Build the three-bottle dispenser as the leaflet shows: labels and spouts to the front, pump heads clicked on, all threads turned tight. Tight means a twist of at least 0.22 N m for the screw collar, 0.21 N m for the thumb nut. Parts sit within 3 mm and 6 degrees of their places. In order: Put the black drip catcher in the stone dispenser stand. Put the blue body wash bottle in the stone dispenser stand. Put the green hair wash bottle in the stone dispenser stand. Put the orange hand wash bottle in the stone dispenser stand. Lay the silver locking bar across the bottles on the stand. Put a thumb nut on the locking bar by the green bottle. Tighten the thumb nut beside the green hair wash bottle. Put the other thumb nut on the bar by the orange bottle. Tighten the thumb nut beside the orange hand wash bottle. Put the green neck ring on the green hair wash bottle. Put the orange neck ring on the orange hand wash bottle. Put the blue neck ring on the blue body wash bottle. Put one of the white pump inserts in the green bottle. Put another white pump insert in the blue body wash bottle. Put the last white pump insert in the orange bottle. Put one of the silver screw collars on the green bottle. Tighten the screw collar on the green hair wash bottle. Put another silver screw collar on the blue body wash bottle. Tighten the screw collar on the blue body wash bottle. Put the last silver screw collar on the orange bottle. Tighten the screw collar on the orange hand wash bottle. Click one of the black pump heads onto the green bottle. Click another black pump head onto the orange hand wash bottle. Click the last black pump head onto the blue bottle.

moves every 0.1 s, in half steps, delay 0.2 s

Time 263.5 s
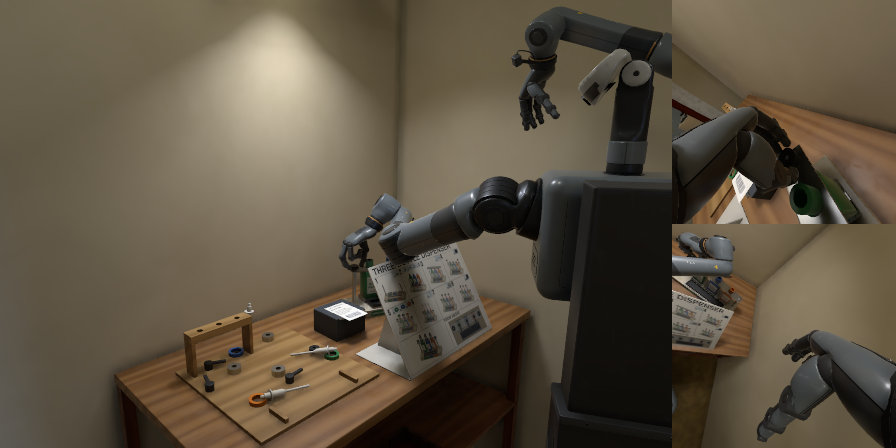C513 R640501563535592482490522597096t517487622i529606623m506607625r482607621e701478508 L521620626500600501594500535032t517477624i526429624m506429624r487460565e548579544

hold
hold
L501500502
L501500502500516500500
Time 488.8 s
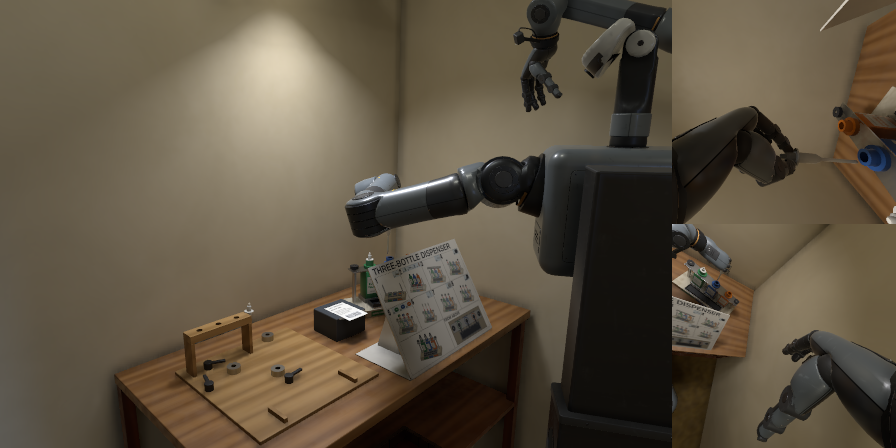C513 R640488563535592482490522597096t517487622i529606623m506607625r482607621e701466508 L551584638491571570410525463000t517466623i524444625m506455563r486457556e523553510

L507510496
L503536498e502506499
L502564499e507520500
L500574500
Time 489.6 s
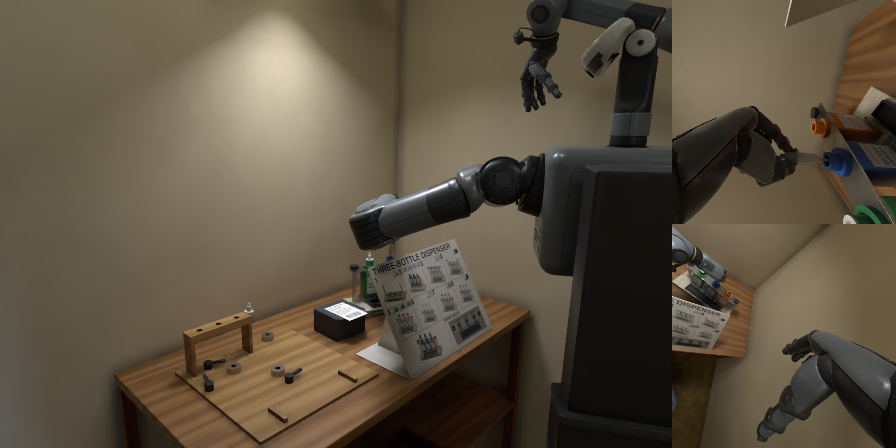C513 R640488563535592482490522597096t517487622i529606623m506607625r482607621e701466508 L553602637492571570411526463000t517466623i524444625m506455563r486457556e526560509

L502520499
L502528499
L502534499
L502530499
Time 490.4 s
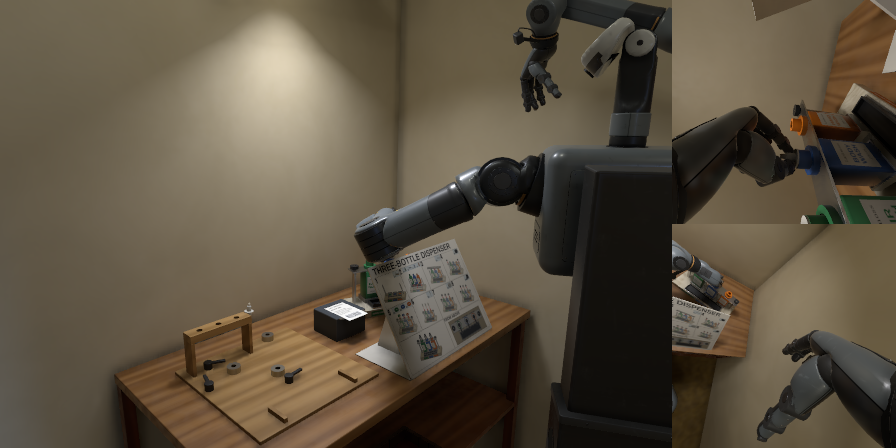C513 R640488563535592482490522597096t517487622i529606623m506607625r482607621e701466508 L552613637492570571411526463000t516466623i524444625m506455563r486457556e529567510

L502504499
hold
Li499508497
Lt503492498i500506498
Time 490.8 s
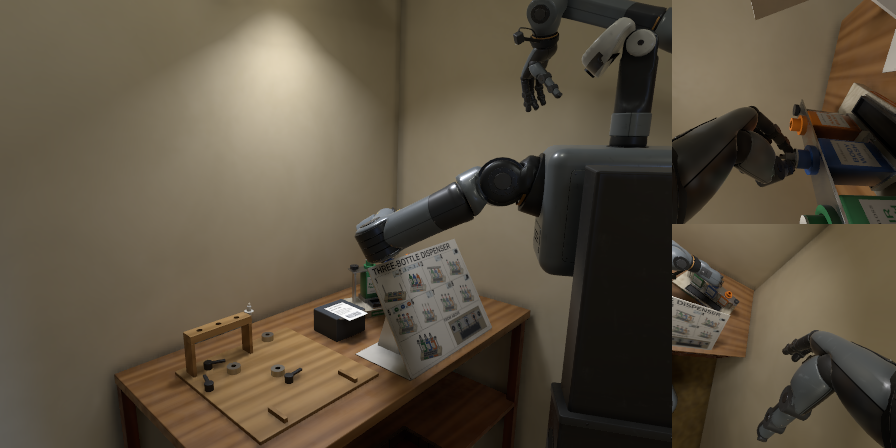C513 R640488563535592482490522597096t517487622i529606623m506607625r482607621e701466508 L552613637492570571411527463000t516466623i524444625m506455563r486457556e529568510

L503502498t501497499i500502499
L503500498t500501500i500499500
Lt500501500i500499500
L502500499t501502500i500498500
Lt501502500i500497500
L501498497t502505500i501493500m500501502r500501502
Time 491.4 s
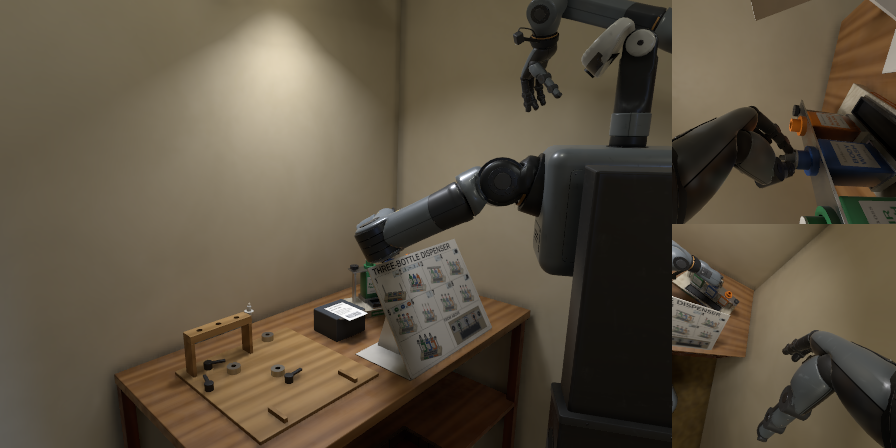C513 R640488563535592482490522597096t517487622i529606623m506607625r482607621e701466508 L553613637492570570411526463003t515468623i524443625m506455563r486457556e529568510

L500490493t502507500i501493500m500501505r500501505
L500480488t502506500m500500506r500501505
L501470483t501502500m500500506r500501505e482472483
L503466479t500498500m500500506r500501505
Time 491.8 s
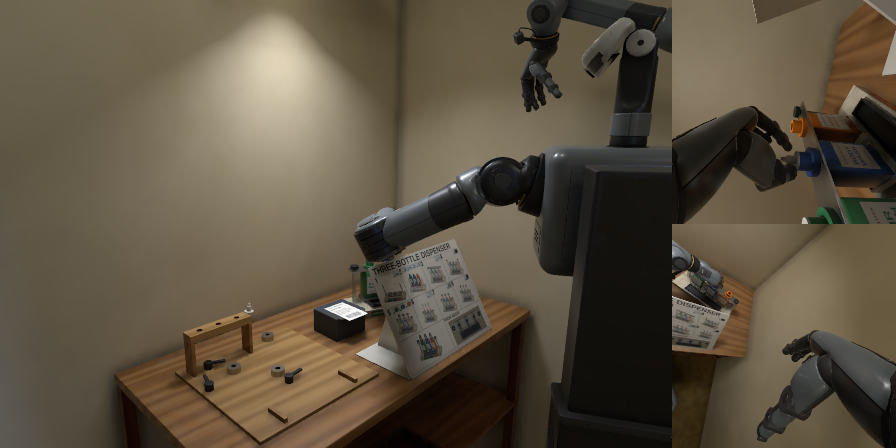C513 R641488563535592482490522597096t517487622i529606623m506607625r482607621e701466508 L553612636492571570411526463012t517474623i525436625m506456567r487458559e529567509

L501470480m500501505r500501505
L501476487
L503488493
hold
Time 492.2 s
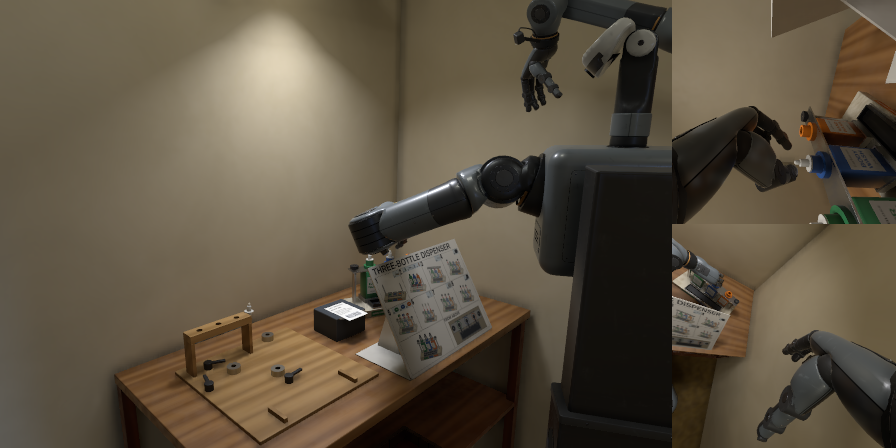C513 R640488563535592482490522597096t517487622i529606623m506607625r482607621e701466508 L553605632492571570411526463011t517473623i525435625m506456574r487459566e525561505

hold
hold
Li500499500
Lt500504502i501494502m500500505
Lt499516503i502481503m500497521
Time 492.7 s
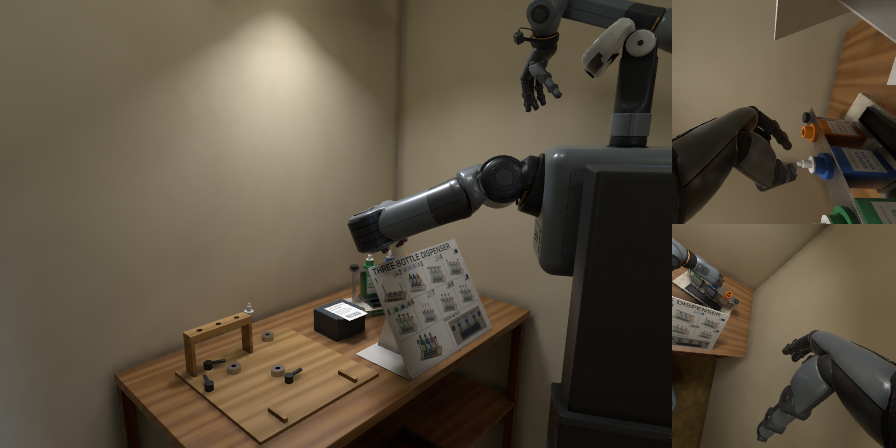C513 R640488563535592482490522597096t517487622i529606623m506607625r482607621e701466508 L554605632492571570411526463011t517473623i525435625m506457574r487459566e525561504

L500500500t500529501i503472501m500476541
Lt500533497i503468497m500444542
Lt501524496i502478496m500447526
Lm500462507
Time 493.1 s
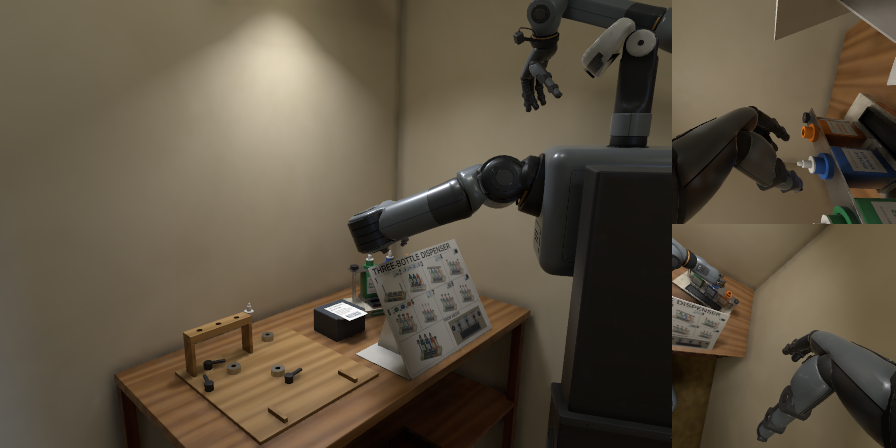C513 R640488563535592482490522597096t517487622i529606623m506607625r482607621e701466508 L554605632492571570411526463051t517495626i527410627m506444609r487459566e525561504

Lm500483500
hold
hold
L481484489496488500500t500495501i500501500m500501499
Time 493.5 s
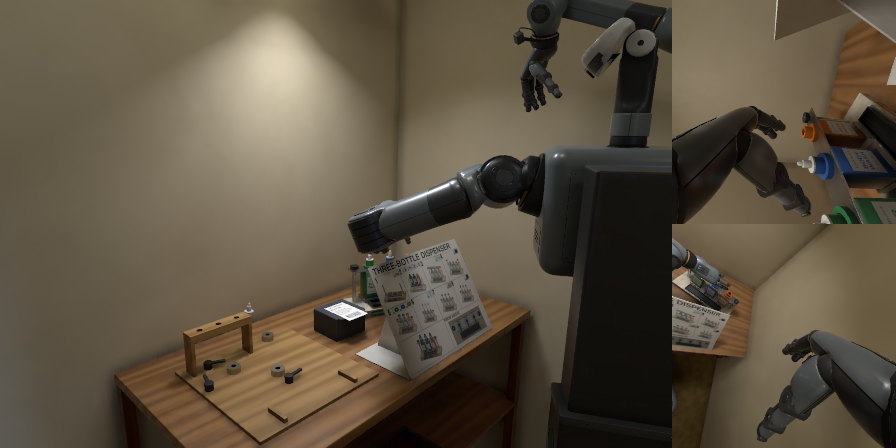C513 R640488563535592482490522597096t517487622i529606623m506607625r482607621e701466508 L554605632492571570411526463096t517512622i529394623m506394625r487459566e525561504

L462470474492476498500t500488502i499506502m500507500
L447476458491470497500t499483501i499511501m500512500
L434490450488466496500t499487500i499514500m500513500
L428500447488464496500t500489500i499510499m500512500
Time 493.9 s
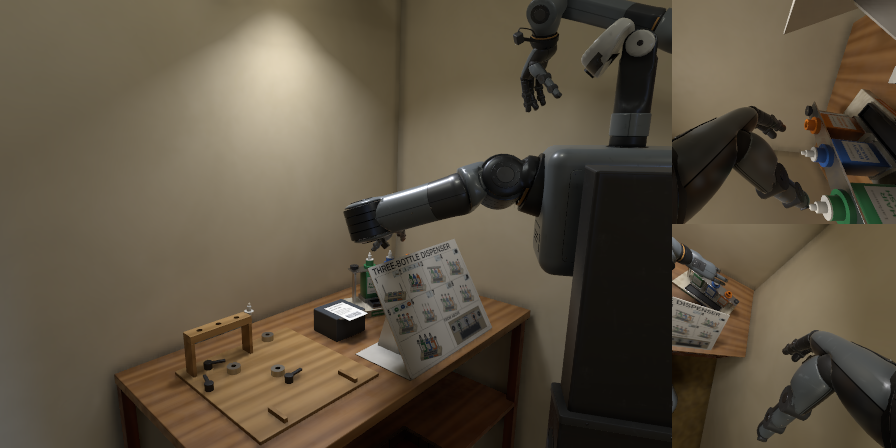C513 R641488563535592482490523597096t517487622i529606623m506607625r482607621e701466508 L548601628485574566416525452090t517504624i529398625m506398624r487459567e522554501

L425504446490464495500t500489500i499509500m500512500
L423506447490464492500t500485500i499511500m500512500
L425508446490464492500t500486500i499512500m500512500
L425510446488466493500t500490500i499511500m500512500e521534455
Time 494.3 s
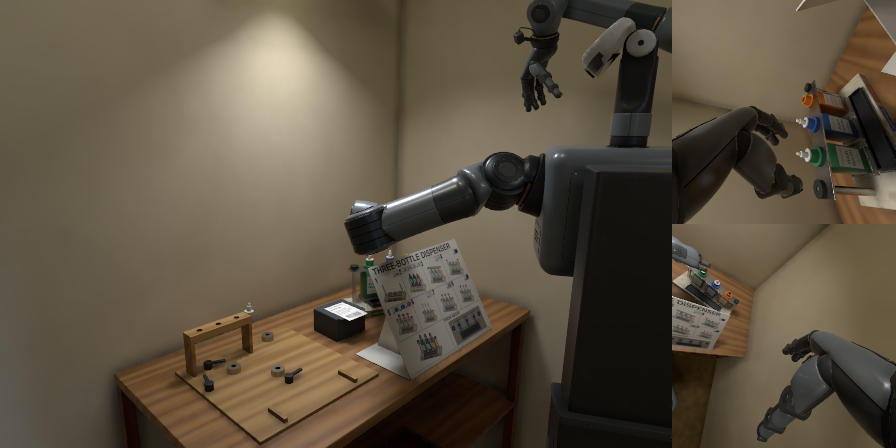C513 R640488563535592482490522597096t517487622i529606623m506607625r482607621e701466508 L532601616472580554432523430058t517488624i527413625m506414625r487459567e523557488

L425510446490466492500t500492500i499512500m500512500e520528461
L426508448492464491500t500498500i499510500m500507500
L426508448492464491500t500498500i499505500m500505500
L425510446492464491500i500501500m500501500
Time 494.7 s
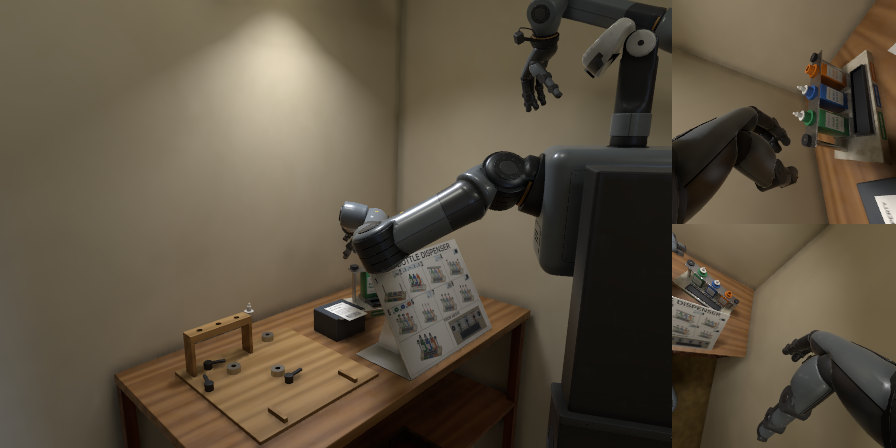C513 R641488563535592482490522597096t517487622i529606623m506607625r482607621e701466508 L515603604466585539454521414030t517475624i526429625m506429625r487459567e527563478

L425510446492466491500t500494498i500502499m500503499r500500498
L426508448493466490500t500499500i500501500m500501500r500501500
L426508448495466489500t500497499i500503499m500502499r500500499
L425510446495466489500t501495499i500504499m500503499r500500498
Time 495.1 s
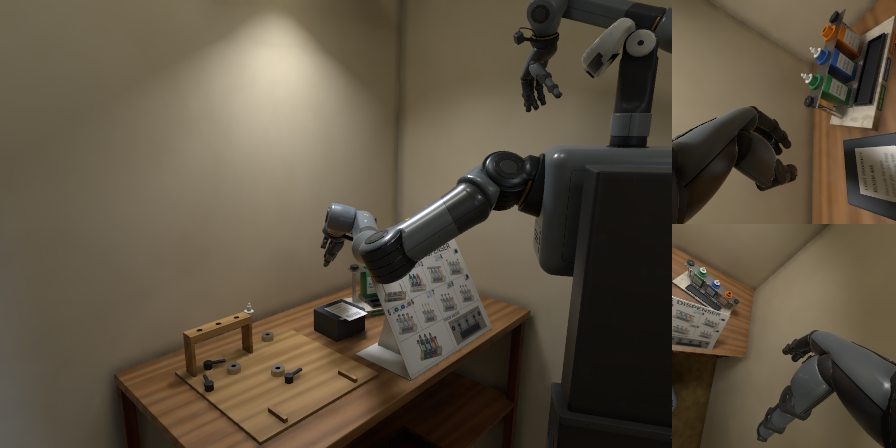C513 R640488563535592482490522597096t517487622i529606623m506607625r482607621e701466508 L498605592464590525480518404023t517472623i525433624m506433624r487459566e530566471

L425508446495466489500t501500500i500499500m500500501r500500501
L425508446497464488500t500498500i500500501m500501500r500500501
L425508446497464488500t499504501i500498501m500499501r500500502
L425508446498466489500
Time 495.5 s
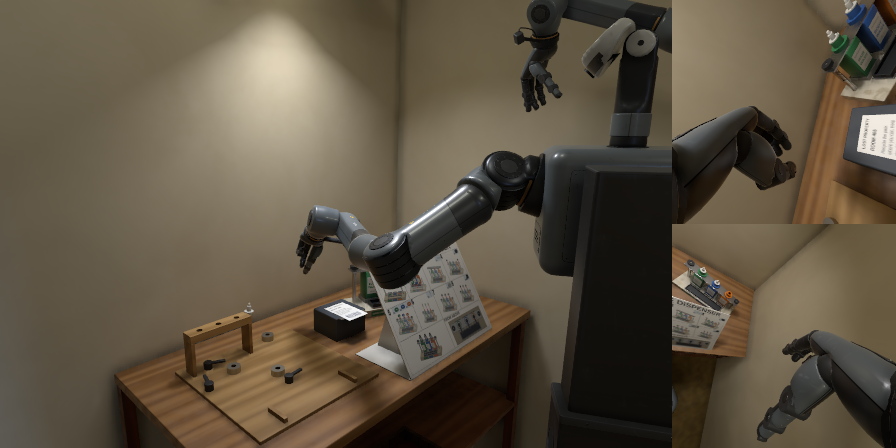C513 R640488563535592482490522597096t517487622i529606623m506607625r482607621e701466508 L481606579468594512508516402019t518470623i525434624m506434624r487460566e532567468

L425508446500466488500
L424508445500466488500
L425508446500466488500
L423508447502466489500
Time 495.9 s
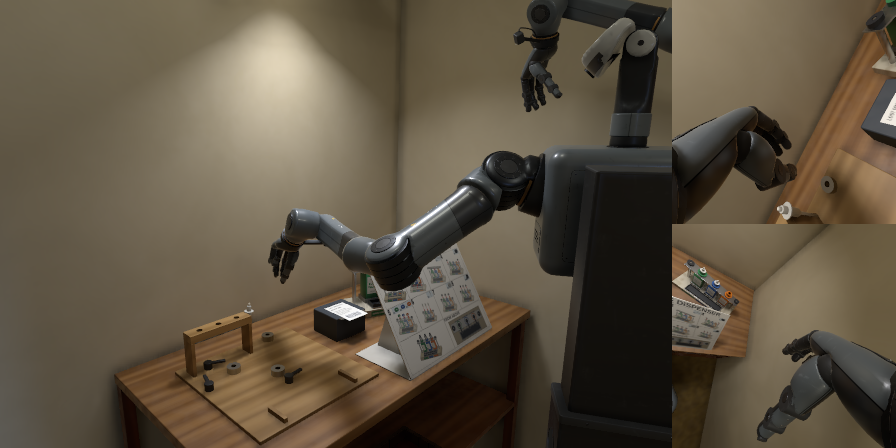C513 R640488563535592482490522597096t517487622i529606623m506607625r482607621e701466508 L464608567475597504535513407023t517473623i525433625m506434625r487460567e532568468

L429510448502466489500
L444514458502474492500
L464516473502484496500
L482510488500492500500
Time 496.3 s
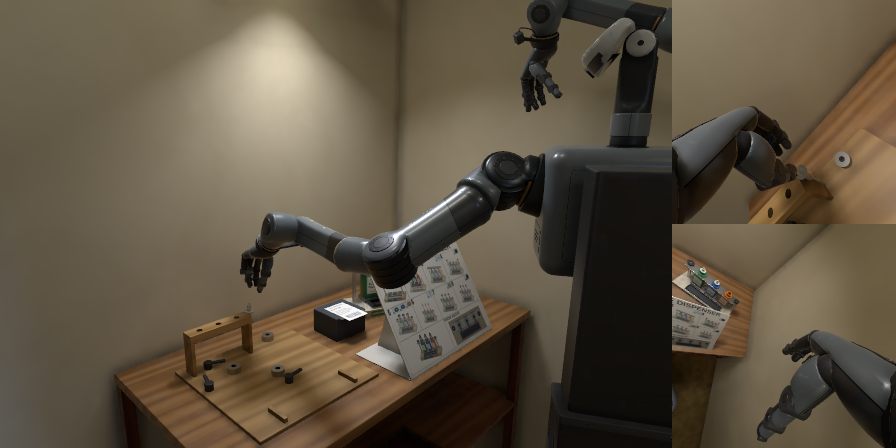C513 R640488563535592482490522597096t517487622i529606623m506607625r482607621e701466508 L448611556484599500558510419023t517473623i525433625m506434625r487460567e531568471

L495504496
hold
L503500501500500500500
hold
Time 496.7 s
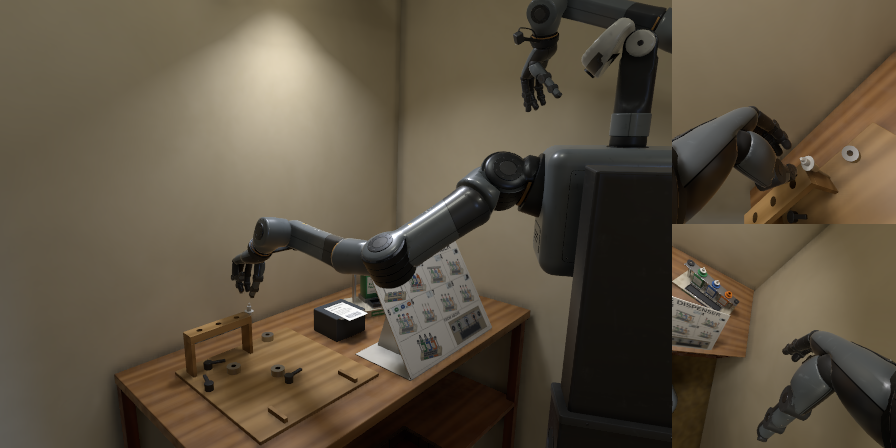C513 R640488563535592482490522597096t517487622i529606623m506607625r482607621e701466508 L444613553485599500562509422023t517473623i525433625m506434625r487460567e531568472

hold
L500512504
L503524508
L503530508
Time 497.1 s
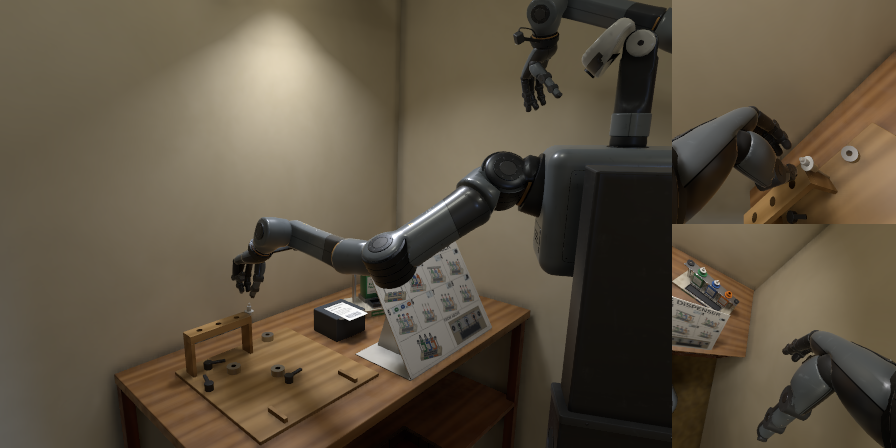C513 R640488563535592482490522597096t517487622i529606623m506607625r482607621e701466508 L445613553485599500562509422023t517473623i525433625m506434625r487460567e531568472

L502532506
L500530504
L501526502
L502520499
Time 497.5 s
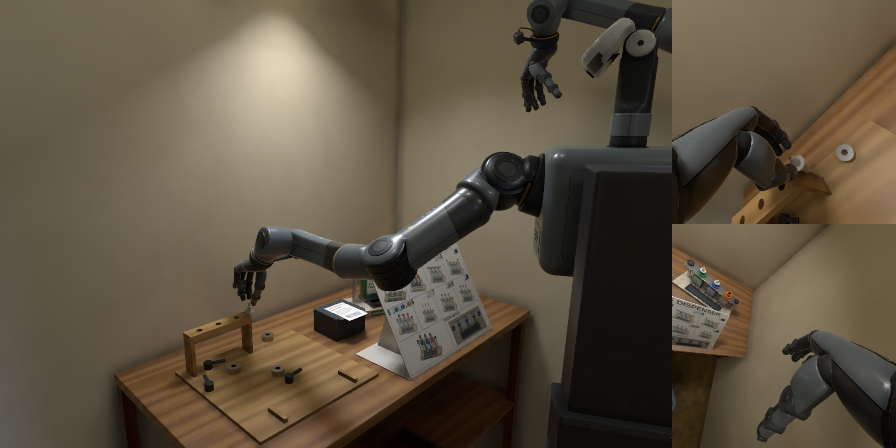C513 R640488563535592482490522597096t517487622i529606623m506607625r482607621e701466508 L445620555485599500563509423023t517473623i525433625m506434625r487460567e532570474

L502514499
hold
hold
hold
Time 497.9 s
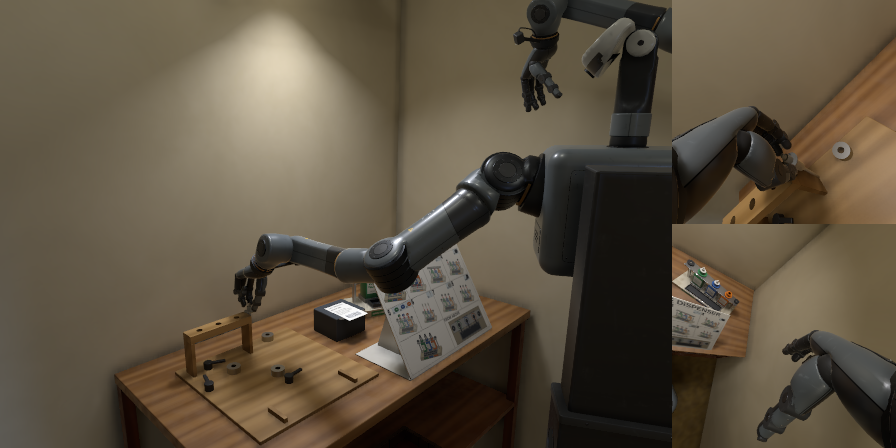C513 R640488563535592482490522597096t517487622i529606623m506607625r482607621e701466508 L445624555485599500563509423023t517473623i525433625m506434625r487460567e532572476

Lt500495500i500505500m500505500
hold
Li500505500m500506500
Lt500496500i500505500m500506500
Lt500496500i500505500m500506500
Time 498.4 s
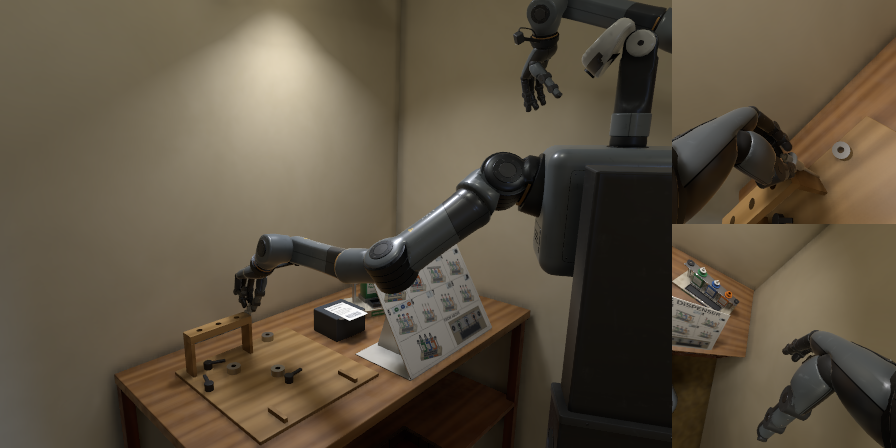C513 R640488563535592482490522597096t517487622i529606623m506607625r482607621e701466508 L445624555485599500563510423015t517469623i525438625m506438625r487460567e532572476

Li499505500m500506500
Lt500496500i499506500m500506500
Lt500496500i499506499
Lt500496500i500505499
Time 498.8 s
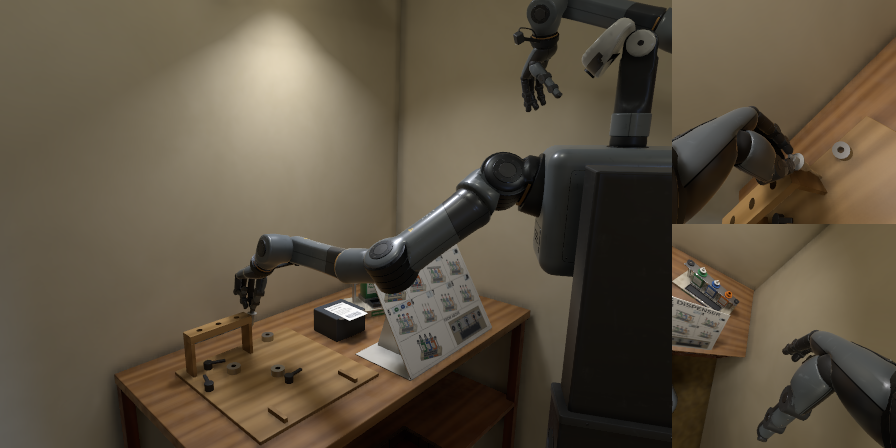C513 R640488563535592482490522597096t517487622i529606623m506607625r482607621e701466508 L445624555485599500563509423004t517465623i524443625m506445625r487460567e532572476

Lt500496500i500502500
Lt500498500i500499500m500501499
Lt501496498i500502499m500503498r500500499
Lt501492497i500505498m500504498r500500497
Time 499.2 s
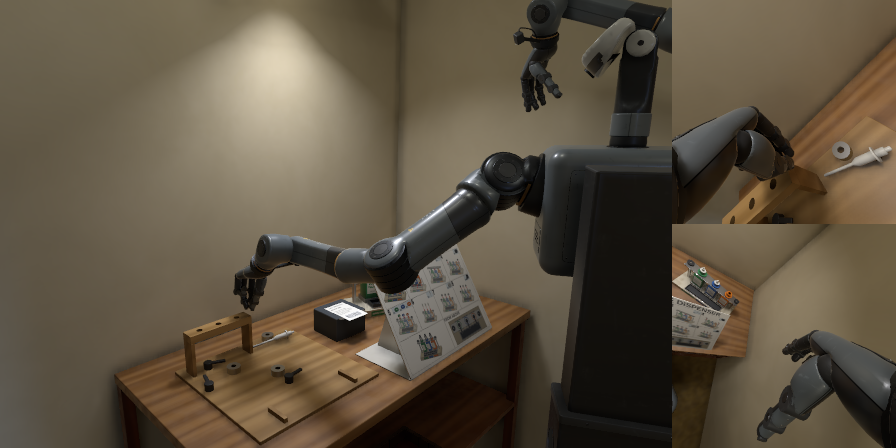C513 R640488563535592482490522597096t517487622i529606623m506607625r482607621e701466508 L445624555485599500563509423000t517461624i524448625m506448625r487460567e532572476

Lt501490497i499506498m500505498
Lt500498500i500502500m500501500r500500497
Lt501500500i500501500m500499500
Lt500505500i501495500m500492500r500500501
Lt500511500i501488501m500486501r500500503
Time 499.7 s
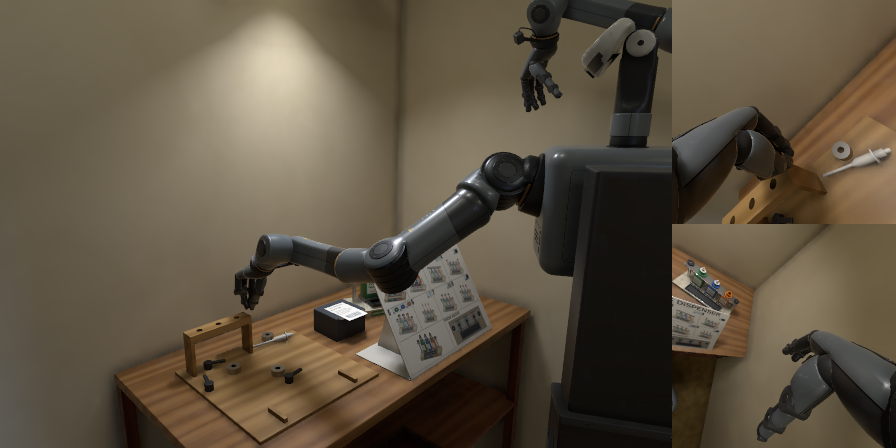C513 R640488563535592482490522597096t517487622i529606623m506607625r482607621e701466508 L445624555485599500563509423000t517459623i524448625m506451624r487460564e532572476

Lt500512500i501487500m500485501r500500504
Li501490500
hold
hold
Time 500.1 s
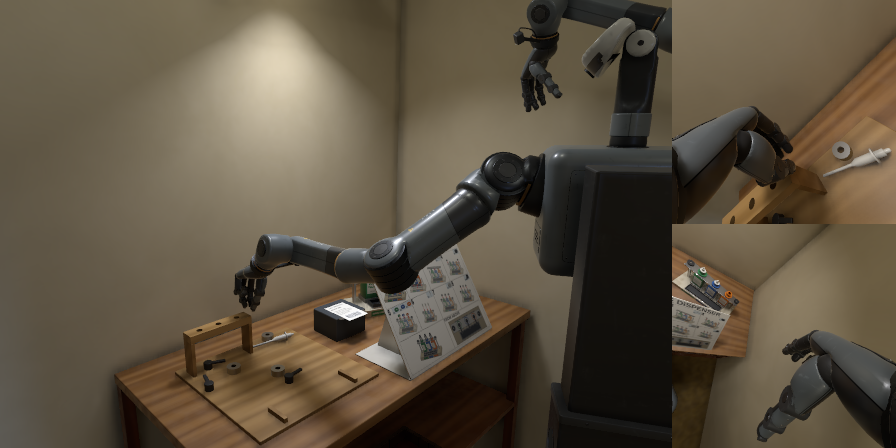C513 R640488563535592482490522597096t517487622i529606623m506607625r482607621e701466508 L445624555485599500563509423014t517469623i525438625m506438625r487460566e532572476

hold
L500488500
L500468500
L500454500
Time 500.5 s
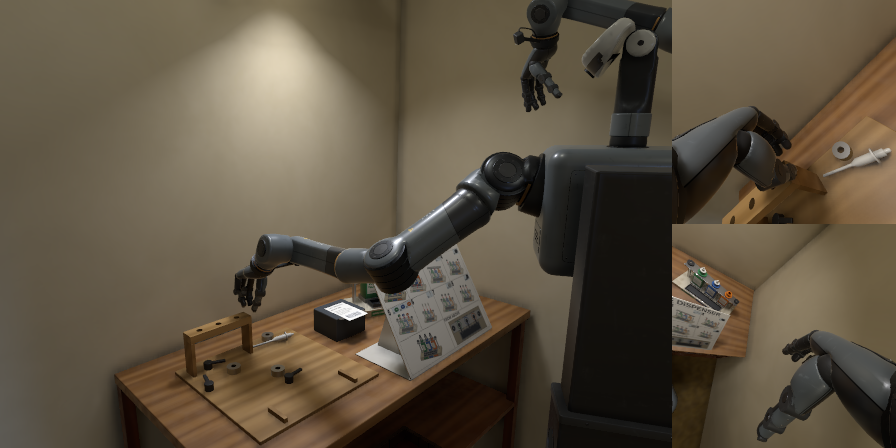C513 R640488563535592482490522597096t517487622i529606623m506607625r482607621e701466508 L445624555485599500563509423023t517473623i525433625m506433625r487460567e532572476

L500448500
L500460500
L500480500
hold
